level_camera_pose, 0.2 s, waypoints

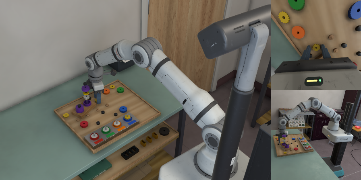R -183 1136 1344, 0 100 0, 34 0 -94, 38. Base. Camera 1161, 0 63 78, 100 0 0
R454784586500600500534500406038 B500500500

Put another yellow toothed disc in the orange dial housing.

R454784586500600500534500406021
